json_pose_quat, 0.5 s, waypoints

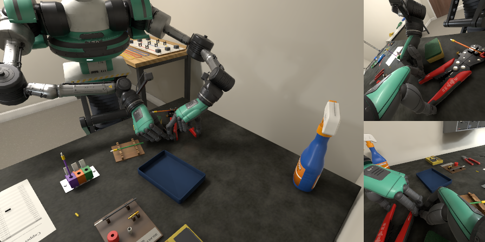R 505 141 14, 24 62 -74, 93 -37 0, 0, tips 15 41 124, 17 53 126, 6 43 68, -10 41 61, -21 40 55. L 519 207 17, 1 -3 -100, 23 97 -2, 81, tips 16 1 125, 23 -95 126, 6 -95 126, -10 -43 56, -21 -41 52. Base. Camera 1059 -67 457, -76 36 -54, 43 90 0
{"right": {"position": [0.505, 0.141, 0.014], "rotation": [0.203, -0.772, -0.524, -0.296], "gripper": 0.000, "thumb": [0.015, 0.041, 0.124], "index": [0.017, 0.053, 0.126], "middle": [0.006, 0.043, 0.068], "ring": [-0.010, 0.041, 0.061], "little": [-0.021, 0.040, 0.055]}, "left": {"position": [0.519, 0.207, 0.017], "rotation": [0.007, 0.115, 0.993, -0.013], "gripper": 0.081, "thumb": [0.016, 0.001, 0.125], "index": [0.023, -0.095, 0.126], "middle": [0.006, -0.095, 0.126], "ring": [-0.010, -0.043, 0.056], "little": [-0.021, -0.041, 0.052]}, "base": [0.000, 0.000, 0.000]}

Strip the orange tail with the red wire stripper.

{"right": {"position": [0.506, 0.155, 0.015], "rotation": [0.204, -0.772, -0.525, -0.296], "thumb": [0.016, 0.053, 0.119], "index": [0.019, 0.041, 0.121], "middle": [0.006, 0.043, 0.069]}, "left": {"position": [0.517, 0.194, 0.015], "rotation": [0.008, 0.145, 0.989, -0.013], "gripper": 0.065, "thumb": [0.018, -0.046, 0.119], "index": [0.022, -0.073, 0.126], "middle": [0.006, -0.075, 0.124], "ring": [-0.010, -0.042, 0.056], "little": [-0.021, -0.042, 0.051]}}
